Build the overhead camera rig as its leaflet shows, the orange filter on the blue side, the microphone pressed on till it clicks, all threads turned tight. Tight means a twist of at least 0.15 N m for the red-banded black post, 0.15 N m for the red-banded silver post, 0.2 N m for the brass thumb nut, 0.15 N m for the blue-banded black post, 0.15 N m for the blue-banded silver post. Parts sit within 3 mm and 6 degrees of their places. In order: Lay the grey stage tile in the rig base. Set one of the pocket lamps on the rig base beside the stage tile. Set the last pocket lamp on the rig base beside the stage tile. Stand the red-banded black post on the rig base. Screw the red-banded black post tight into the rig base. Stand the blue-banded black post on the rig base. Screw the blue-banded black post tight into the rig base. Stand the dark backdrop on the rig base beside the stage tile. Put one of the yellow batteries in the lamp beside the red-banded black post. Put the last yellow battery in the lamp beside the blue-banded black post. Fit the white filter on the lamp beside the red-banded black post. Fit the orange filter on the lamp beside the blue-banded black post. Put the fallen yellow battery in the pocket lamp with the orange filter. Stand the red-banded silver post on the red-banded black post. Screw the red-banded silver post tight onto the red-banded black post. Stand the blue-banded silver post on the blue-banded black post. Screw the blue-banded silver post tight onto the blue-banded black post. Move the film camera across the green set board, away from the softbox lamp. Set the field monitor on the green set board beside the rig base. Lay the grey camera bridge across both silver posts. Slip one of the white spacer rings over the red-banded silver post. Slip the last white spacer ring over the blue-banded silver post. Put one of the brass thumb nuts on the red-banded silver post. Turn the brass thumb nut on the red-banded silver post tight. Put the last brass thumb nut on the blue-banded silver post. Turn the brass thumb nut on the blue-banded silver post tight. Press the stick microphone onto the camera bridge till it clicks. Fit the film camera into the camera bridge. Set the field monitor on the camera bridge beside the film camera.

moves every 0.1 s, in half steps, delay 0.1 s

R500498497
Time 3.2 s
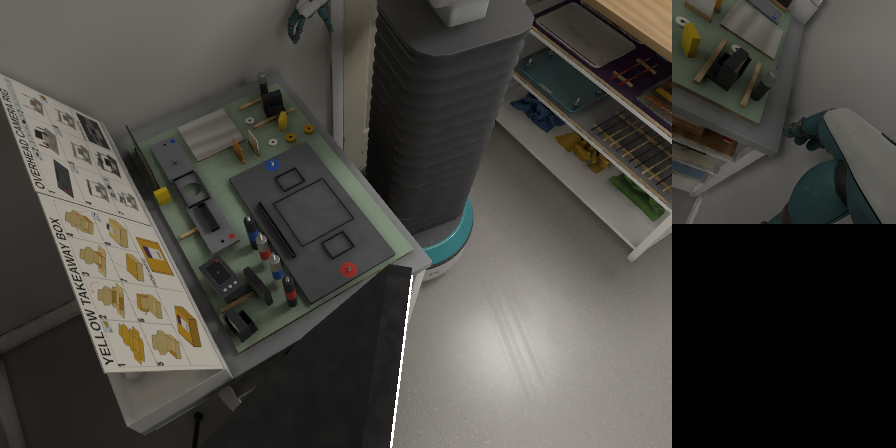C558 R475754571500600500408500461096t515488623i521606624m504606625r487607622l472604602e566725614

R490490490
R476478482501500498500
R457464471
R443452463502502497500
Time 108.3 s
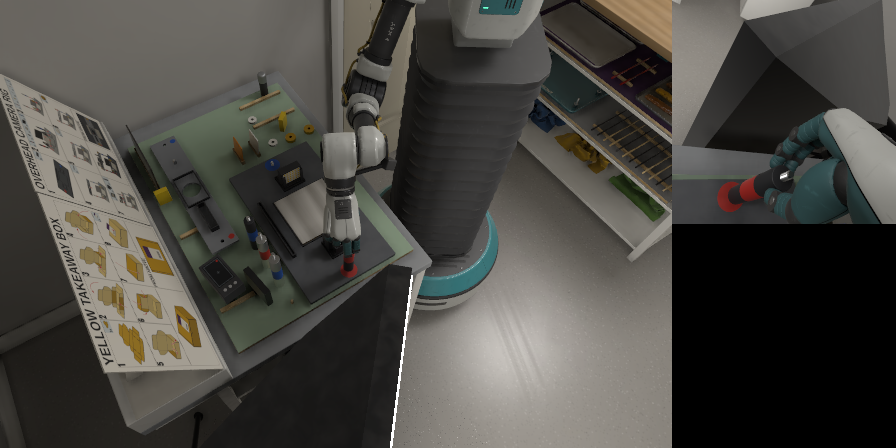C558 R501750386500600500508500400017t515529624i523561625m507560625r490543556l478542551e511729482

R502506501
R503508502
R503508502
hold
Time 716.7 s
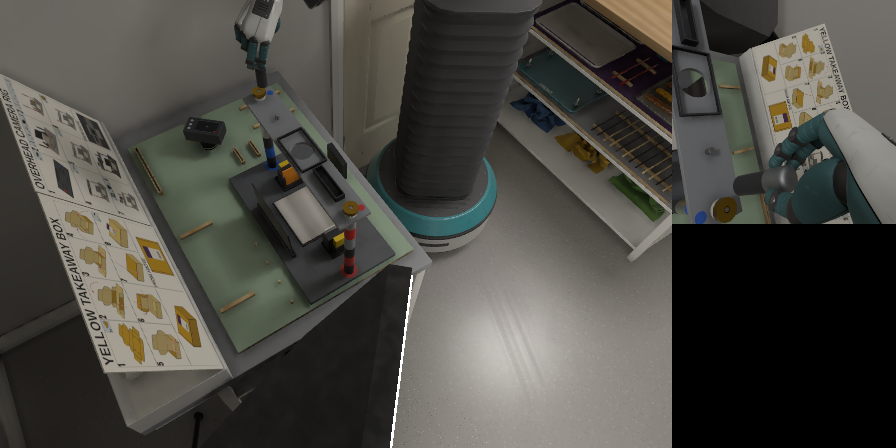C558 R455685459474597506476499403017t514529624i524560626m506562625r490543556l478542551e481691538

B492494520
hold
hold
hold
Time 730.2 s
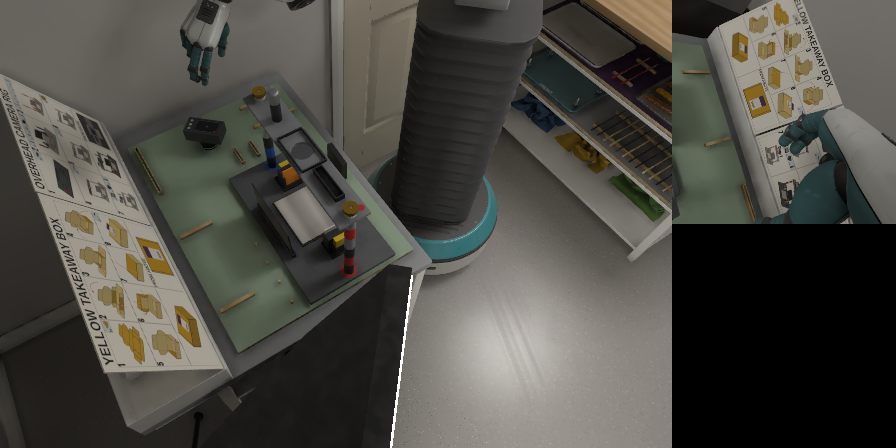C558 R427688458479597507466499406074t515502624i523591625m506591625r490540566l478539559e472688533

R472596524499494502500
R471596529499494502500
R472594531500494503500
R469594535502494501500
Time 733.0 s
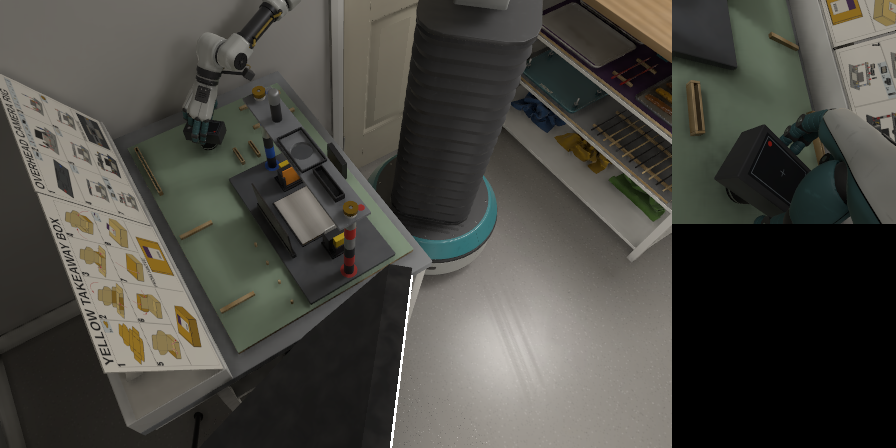C558 R401770489474596505482501402068t515505624i523588625m506589625r490540566l478539559e475699561

Rt500505500i500494500m500495500
Rt500505500i500494500m500495500
Rt500505500i500495500m500495500
Rt500504500i501500500m500495500
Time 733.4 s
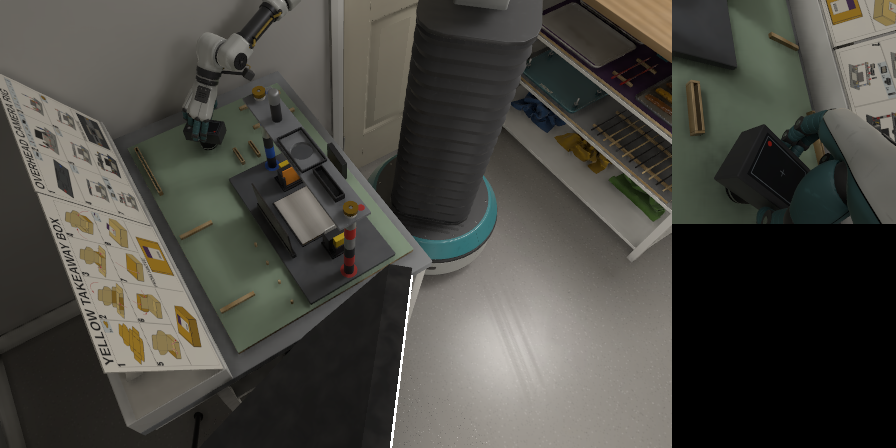C558 R401770489474596505482501402054t515512624i523581625m506582625r490540566l478539559e475699561

Rt500499500m500495500
Rt500506500i500496500m500497500
Rt501521497i499489499m500491498r500500497l501500498
Rt502534493i498484498m500485496
Rt503536491i498483497m500484495r500500497l501500497
Rt503537490i498481497m499482495r500500497
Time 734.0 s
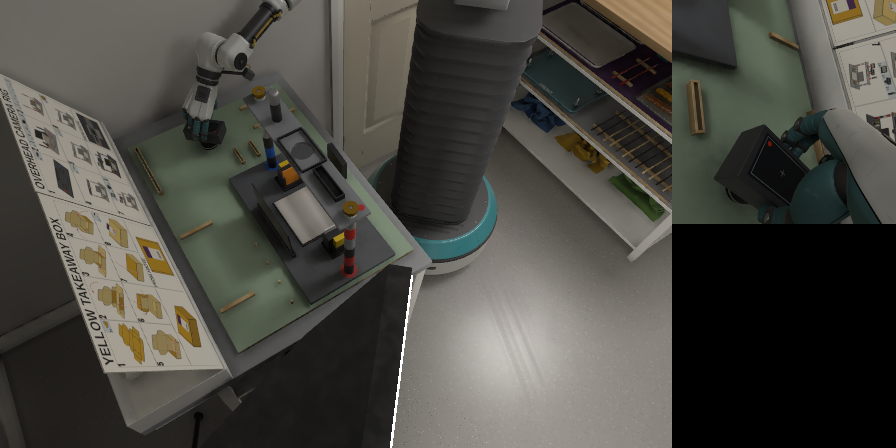C558 R401770490474596505482501402050t515514624i524579625m506579625r491540563l479540557e475699561

Rl500500498
Rr500500497l500500498
Ri499480496l500500498
Rm500481495r499500497l500501498
hold
R504484501r500501498l500501498
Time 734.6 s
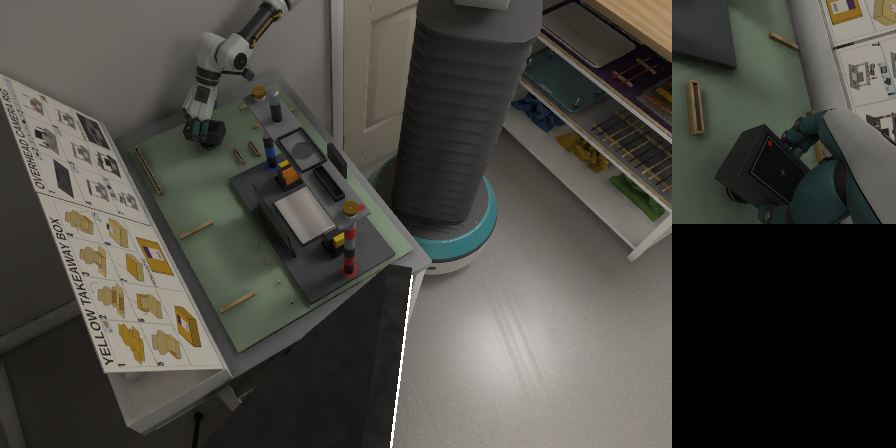C558 R401770489474596505482501402050t515515624i524579625m506579625r490540559l479540553e475699561

R504460501
R508432486498502496500
R517414463498504486500r499501499l500501499
R530406440497506478500
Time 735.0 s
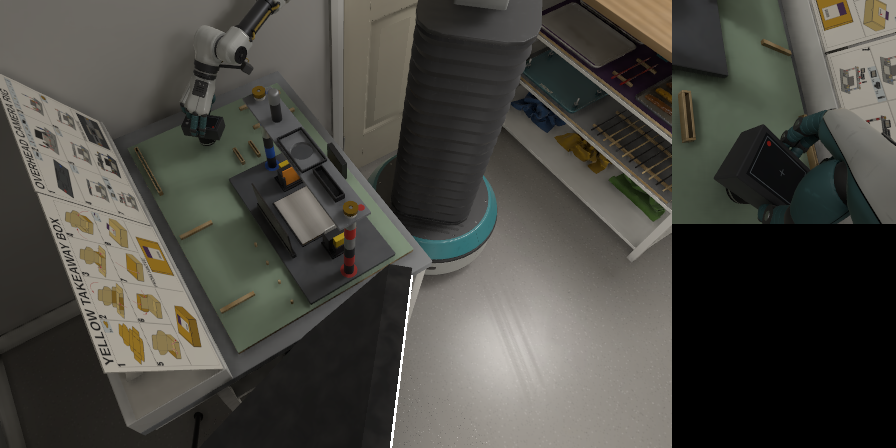C558 R401762488477597505482501402050t515514624i524579625m506579625r490541557l478541552e473695563

R535406429498506476500
R539410427497506478500r500502499
R542416427497506480500
R544416428498506483500
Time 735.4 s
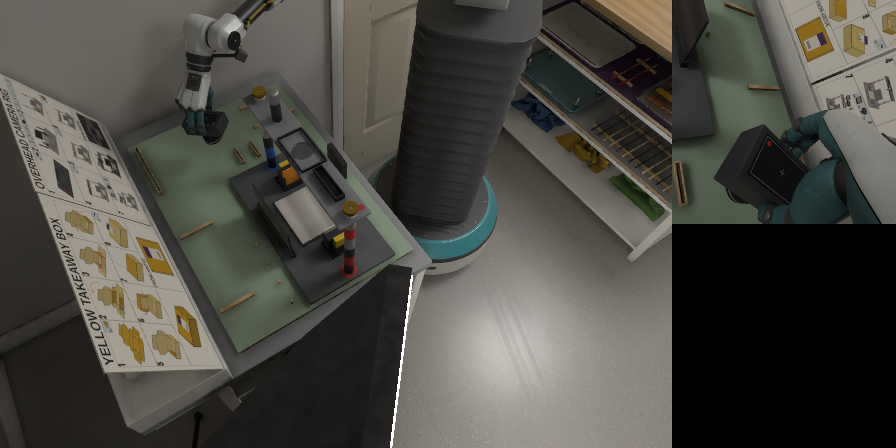C558 R408745474493600504478502403050t515514624i524579625m506579625r490543556l478542551e471693556

R549418427498508486500
R549418427500510490500
R552418427499512494500
R551418428500516497500
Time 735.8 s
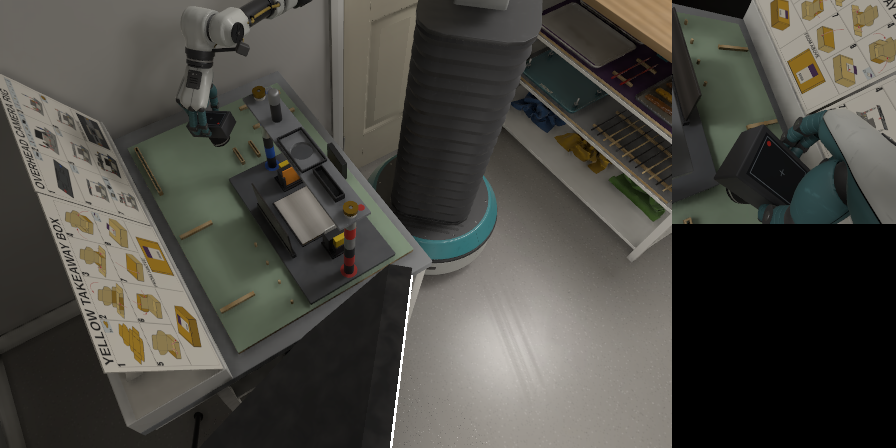C558 R418730459502600504472504404050t515514625i524579625m506579625r490543556l478542551e472695544

R552418429500520500500
R554418431498522503500
R557418433496524505500
R561420438497528508500
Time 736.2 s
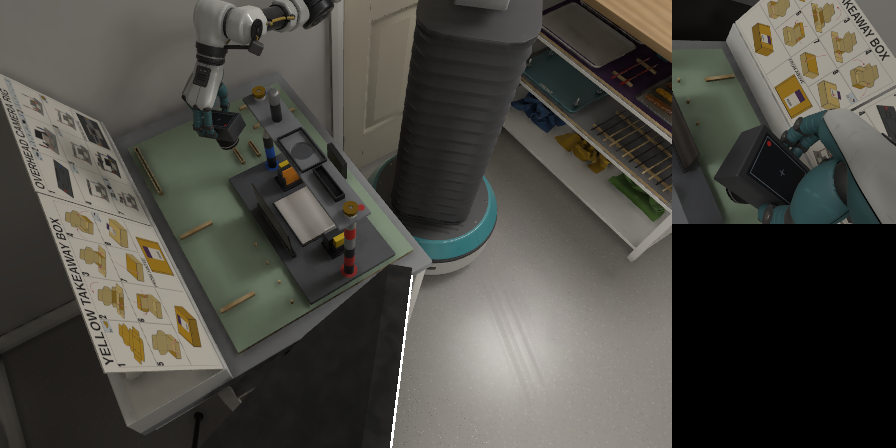C558 R428715444502600502459503409050t515514625i524579625m506579625r490543556l478542551e478697527

R567418440497532508500
R575424446497536510500
R581428451499538512500
R591442461504538511500
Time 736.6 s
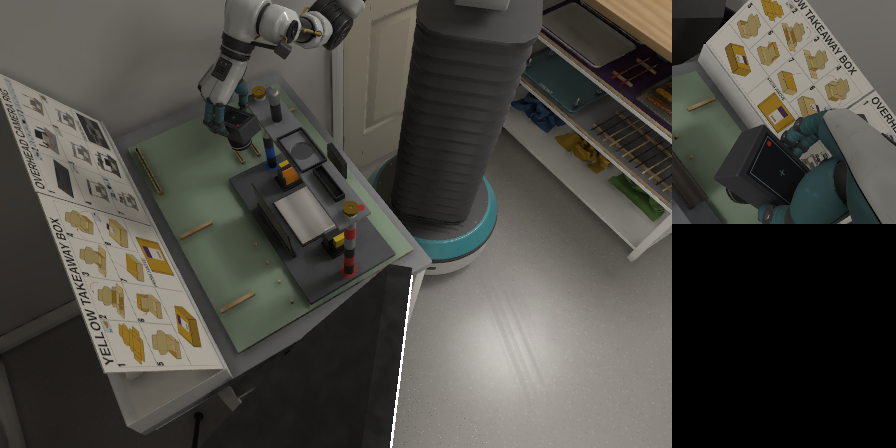C558 R441700432496600500439498421050t515514625i524579625m506579625r490543556l478542551e490698509

R600454469509536512500
R608472478514534511500
R612490486522528511500
R602502493524522508500
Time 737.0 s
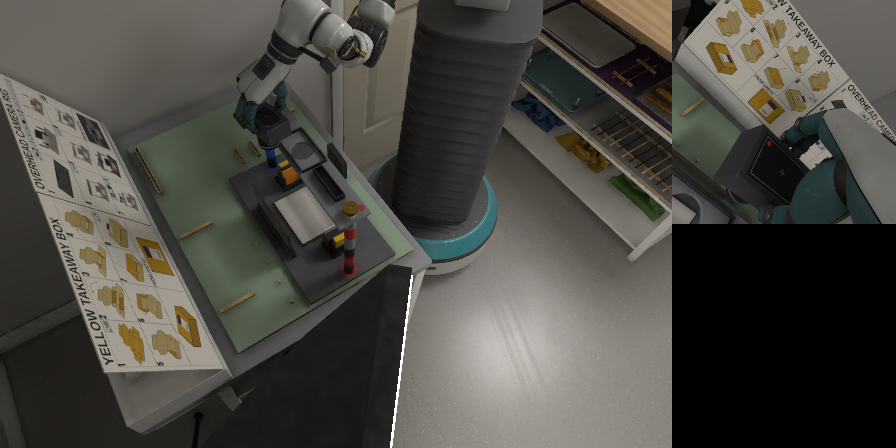C558 R461693426490599508422497438050t515514625i524579625m506579625r490543556l478542551e510698492

R583506499522514507500
R553504502516510505500
R526502502
R508496503
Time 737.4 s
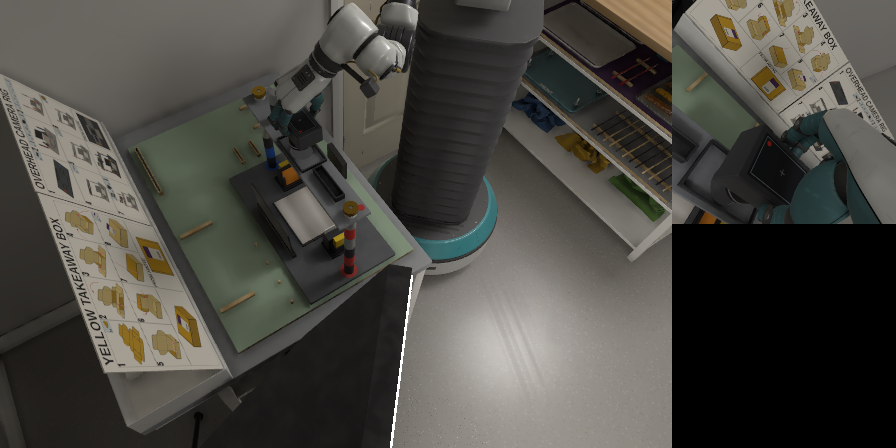C558 R475695426487597522416501446050t515514625i524579625m506579625r490543556l478542551e526697485

hold
hold
hold
hold
R504500501502500501500
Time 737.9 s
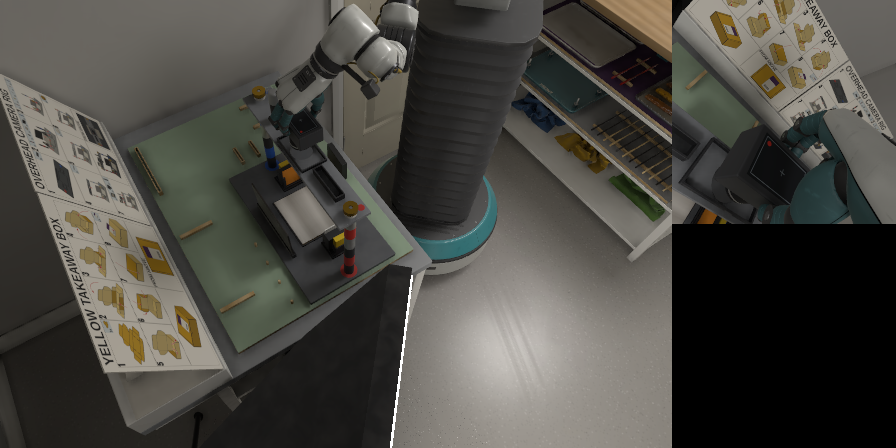C558 R475695426487597523416502446050t515514625i524579625m506579625r490543556l478542551e527697485

R503508500
R503512500503500500500
R503508500503502500500
R503502502
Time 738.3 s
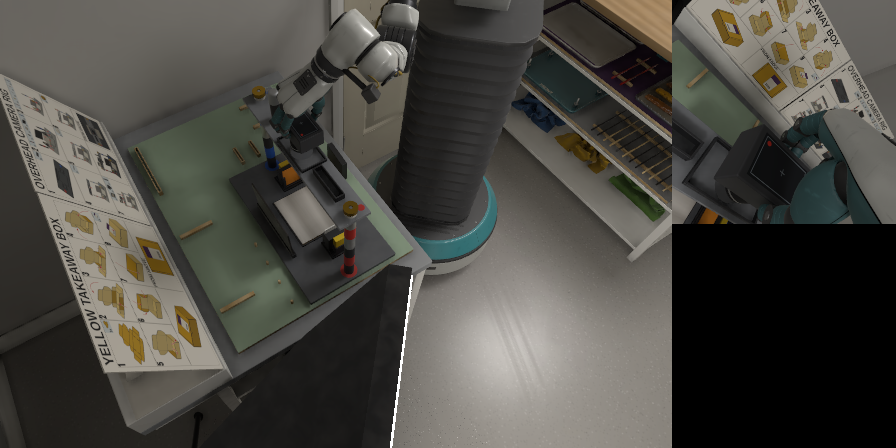C558 R475697426487596524416502446050t515514625i524579625m506579625r490543556l478542551e527697485

hold
hold
hold
hold
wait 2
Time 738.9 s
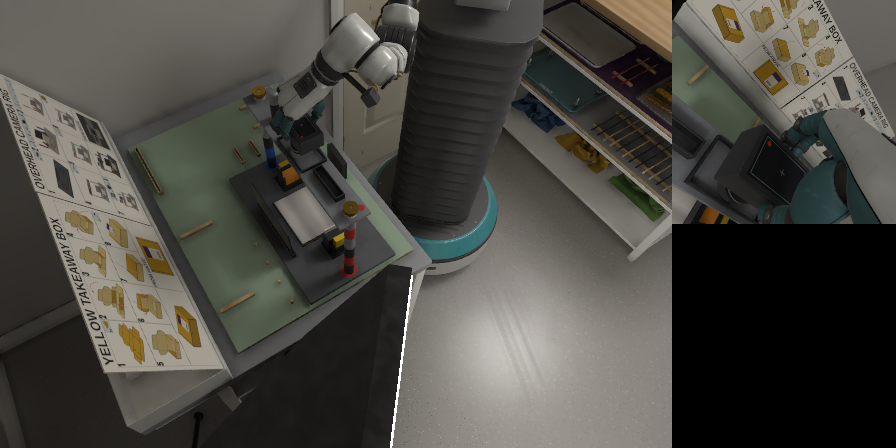C558 R475698426488596525415503447050t515514625i524579625m506579625r490543556l478542551e528698485

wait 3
R502494504502500501500
R502498504
R503502502
R504504501
R504504501
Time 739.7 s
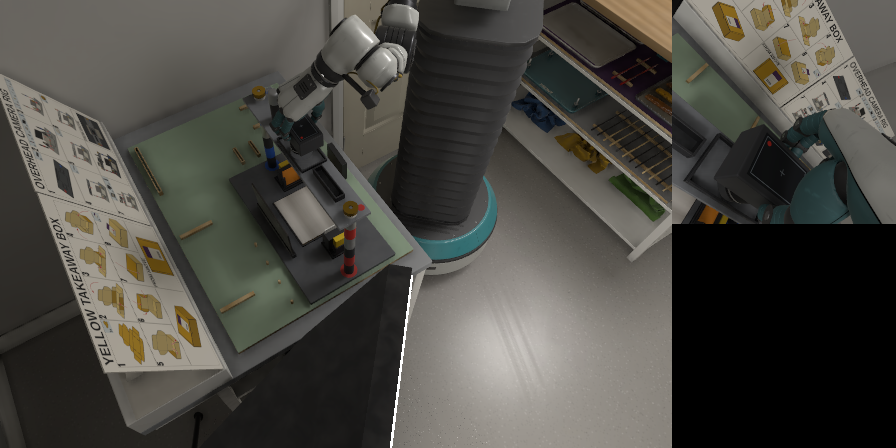C558 R475699426487596526415503447050t515514625i524579625m506579625r490543556l478542551e528698485

R503504502
R503506502
R502506501
R502506501
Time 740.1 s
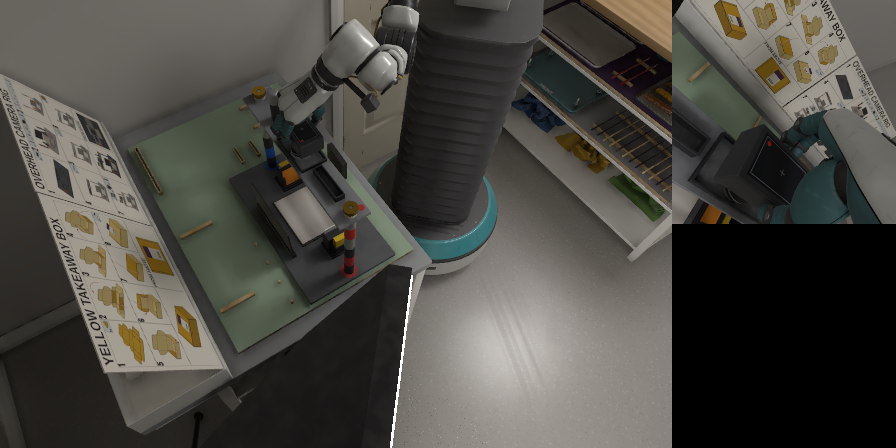C558 R475701426487596526415503447050t515514625i524579625m506579625r490543556l478542551e528699486

R503506502
R503506502
R503506502
R503506502
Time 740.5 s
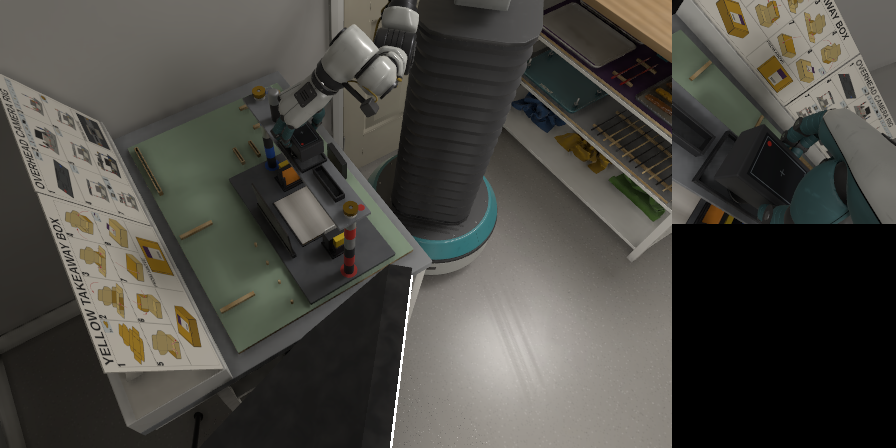C558 R475704426487596526415503447050t515514625i524579625m506579625r490543556l478542551e528701487

R503506502
R504504501
R504506501
R503506502
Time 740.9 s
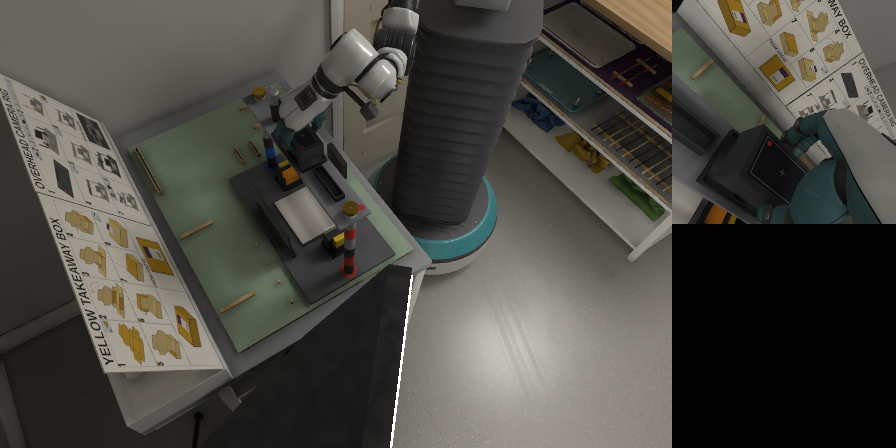C558 R475706426487596526415503447050t515514625i524579625m506579625r490543556l478542551e528702488

R503506502
R503504502
R503506502
R503506502
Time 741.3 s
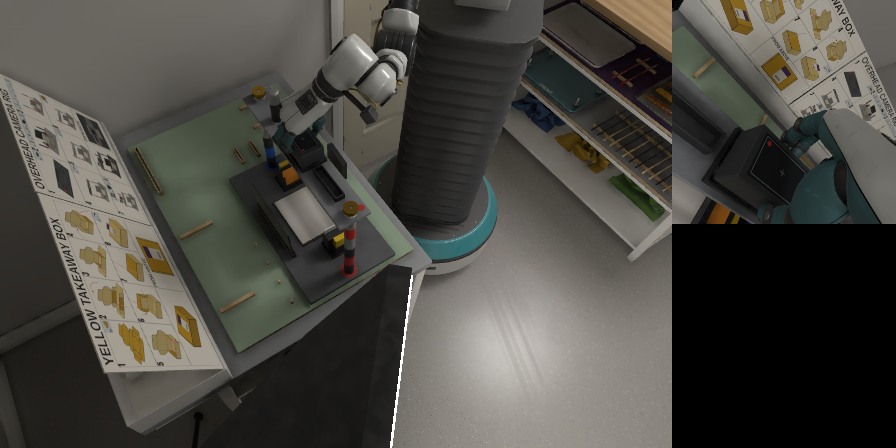C558 R475709426487596526415503447050t515514625i524579625m506579625r490543556l478542551e528703489

R502506501
R502506501
hold
R503498502
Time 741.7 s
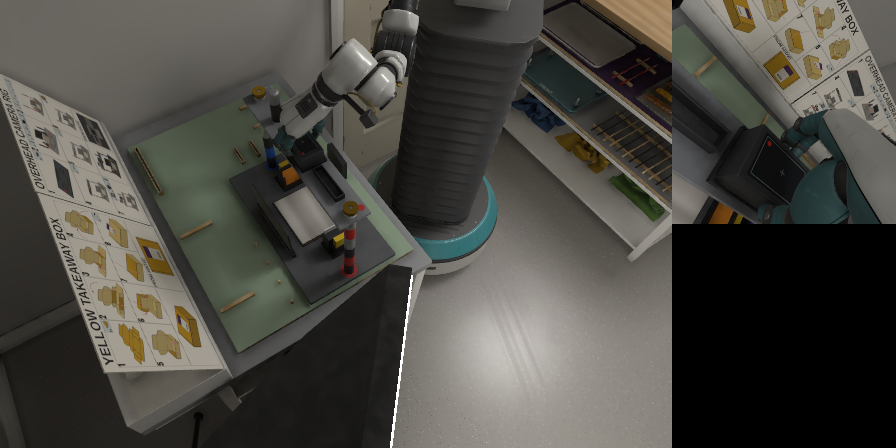C558 R475711426487596526415503447050t515514625i524579625m506579625r490543556l478542551e529704489

hold
Rt501537490m500482495
hold
R504496501t501528494i499486498m500486497
Rt501510499i499495500m499495499
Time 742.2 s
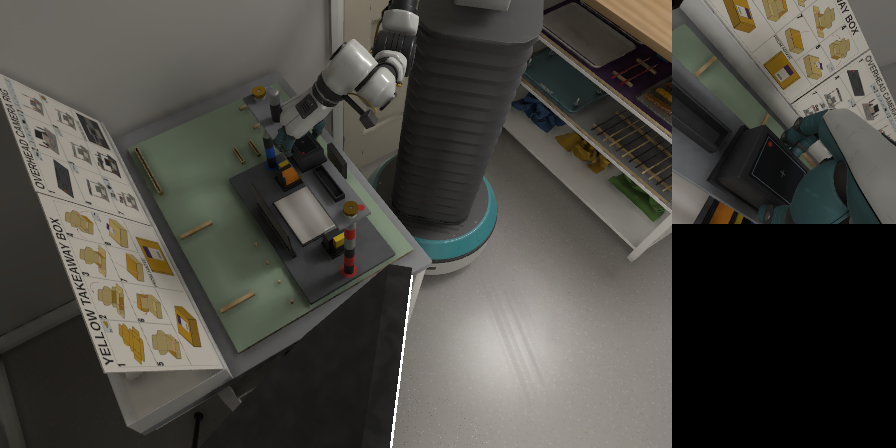C558 R475711426487596526415503447050t514514625i524579625m507579626r490543556l478542551e529705490

Rt501499500i500501500m499501500
Rt501497500i500503500m500503500
Rt500496500i500505500m500505500
Rt500491500i500510500m500509500r500498504l501498502
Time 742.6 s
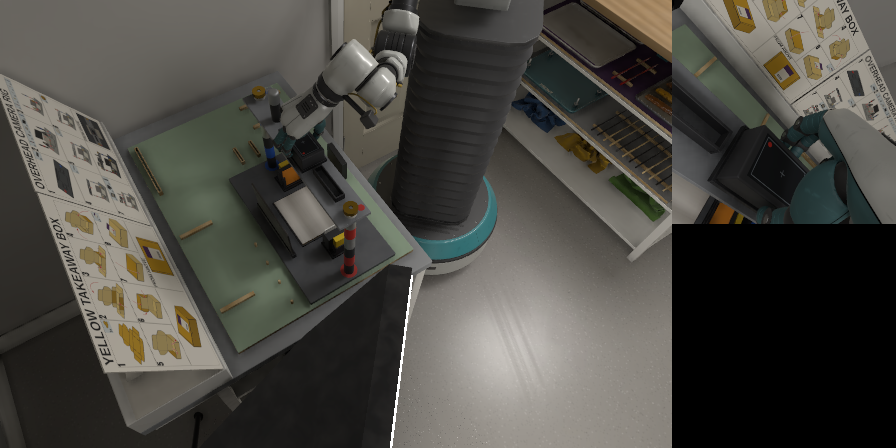C558 R475711426487596526415503447056t515511625i524582625m506582626r490543556l478542551e529705490

Rt500494500i500505500m500505500r500499503l500499503
Rt500498500i500501500m500501500r500498506l500498506
Rr500500504l500500504
Rt500502500r500500504l500500502
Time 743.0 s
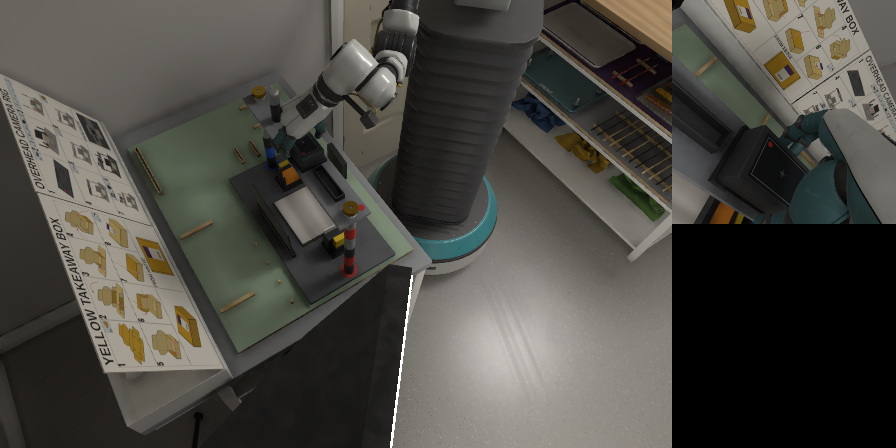C558 R475711426487596526415503447067t515505625i524588626m506587626r490541561l478540556e529705489

Rr500500502l501500502
Rr500500502
Rr500500502
Rl500500501
R503484502r500499501
R503464502l500499501
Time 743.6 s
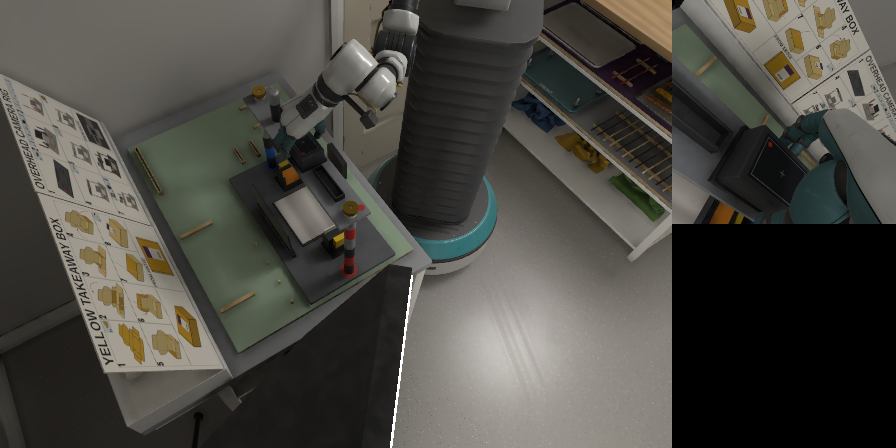C558 R475711426487596526415503447065t515507625i524587626m506587626r490541565l479540559e529705489

R507446508496496499500t500510500i500489500m500488500
R520442517487490498500
R530452530478484499500t500510500i499489500m500488500
R539468539472480497500t500508500
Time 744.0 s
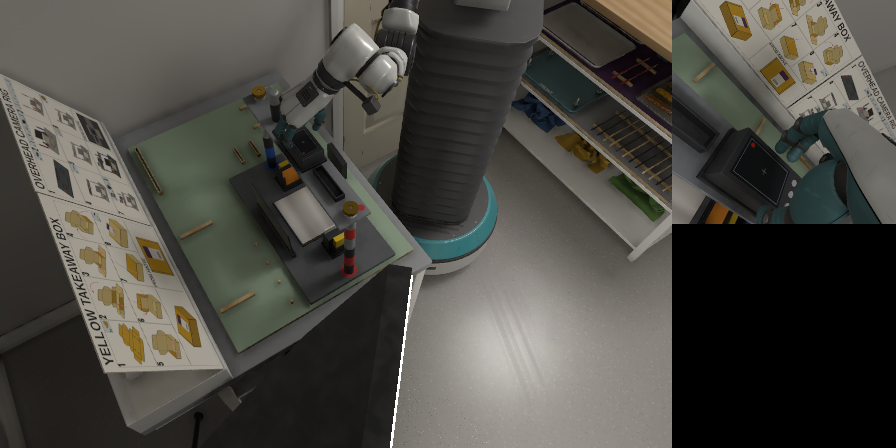C558 R476703427487597522417501444049t515514625i524579626m506578626r490540566l478539560e528703488

R543480549472476497500t500503500i500495500
R542488561476472499500t500503500
R539502571479470502500t500503499i500497499m500498499
R535518583486468502500t500502500i500499500m500499500
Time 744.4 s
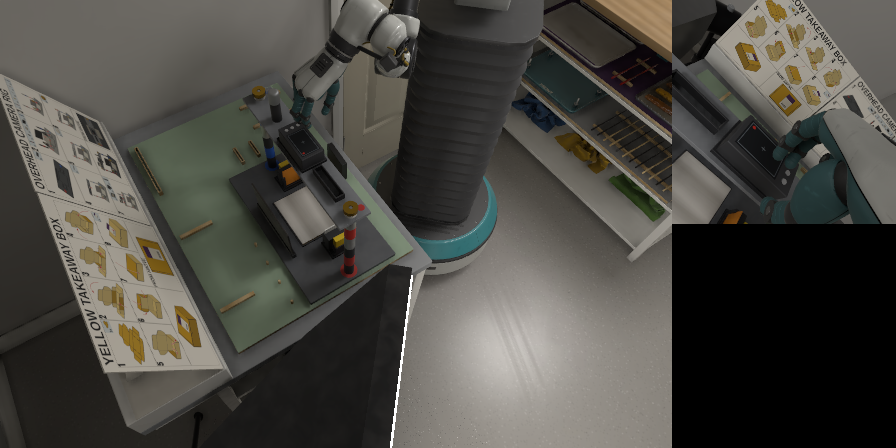C558 R484699436486599501427491432037t515520625i524572626m506572626r490540566l478539560e531713497

R533536587493468502500t500501500
R528554583499470502500i500501500m500501500
R523572569502480497500
R517586555505492494500
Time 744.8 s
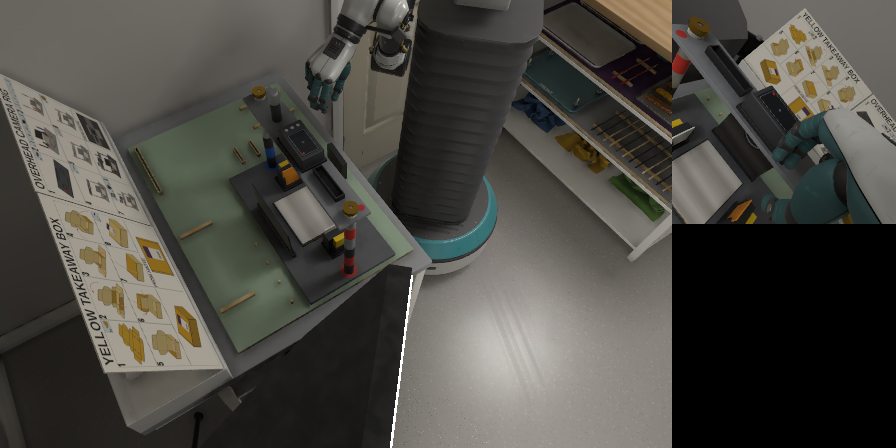C558 R490706452485599491444485419034t515522625i524571625m506571626r490540566l478539560e529727516

R510594540504504488500
R506600529502514484500
R503602522497524480500
R504600518494528481500
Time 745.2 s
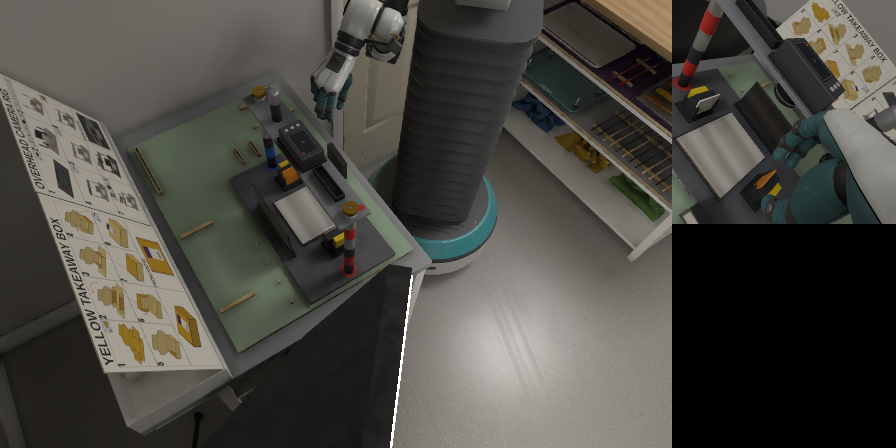C558 R492725461493600493443490419034t515522625i524571625m506572625r490540566l478539560e527734538

R502594517491532481500
R504584515489532482500
R505576514488532483500
R505572514488530483500
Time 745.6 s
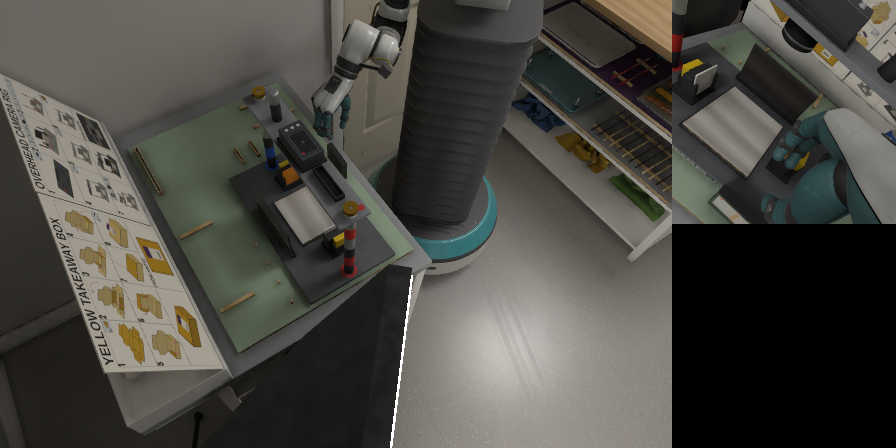C558 R493744464504599488426495433034t515522625i524571625m506572625r490540566l478539560e531737553

R504564511491528486500
R503552510491522488500
R504534505495516494500
R503514502
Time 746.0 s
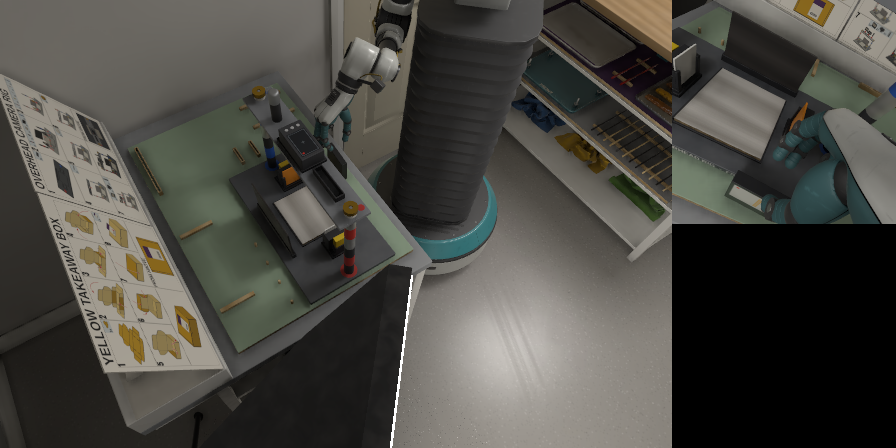C558 R494758467512597479414499448034t515522625i524571625m506572625r490540566l478539560e534737561

R503502500
hold
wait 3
R502496497
R501498496
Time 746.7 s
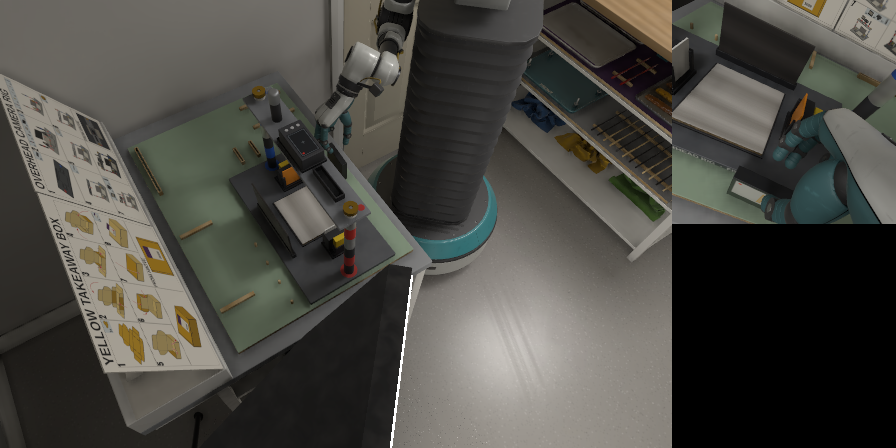C558 R494760467512597478413500451034t515522625i524571625m506572625r490540566l478539560e535737562

hold
hold
hold
R503520500498500499500
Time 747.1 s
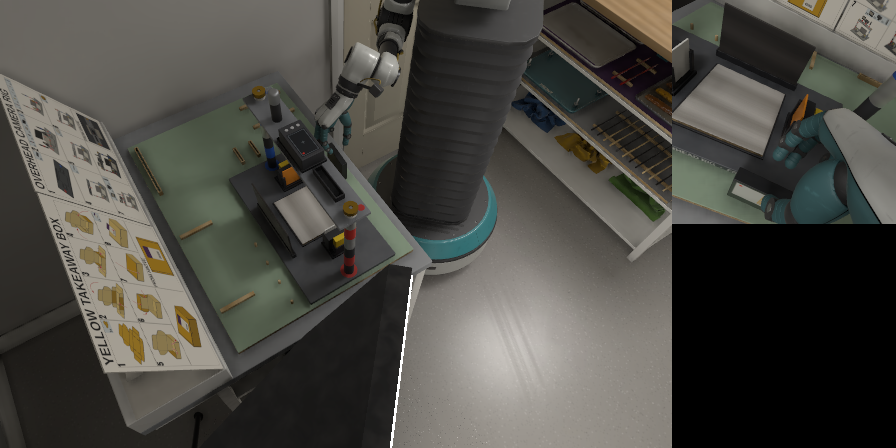C558 R494760467512597478413500451034t515522625i524571625m506572625r490540566l478539560e535737562

R503542500
R502554501
R500546500
R501528498
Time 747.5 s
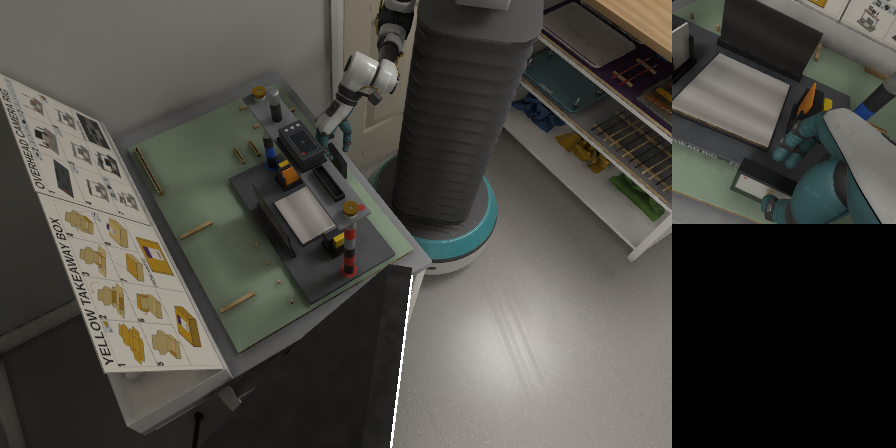C558 R493768467513597478413500451034t515522625i524571625m506572625r490540566l478539560e536737564

R503510500
hold
R503498500t500506500i500496500m500495500
hold
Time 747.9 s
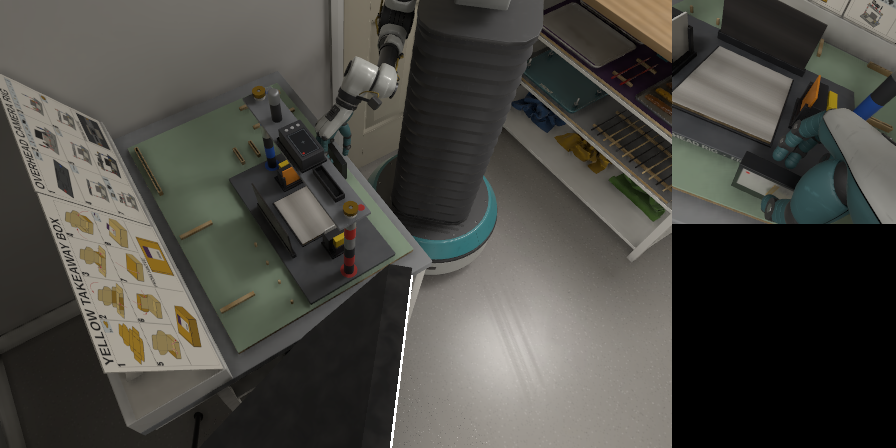C558 R494771467513597477413500451034t515522625i524571625m506572625r490540566l478539560e537737564

Rt500506500i500496500m500495500
Rt500505500i500496500m500495500
Rt500505500i500496500m500495500
Rt500504500i500496500m500495500
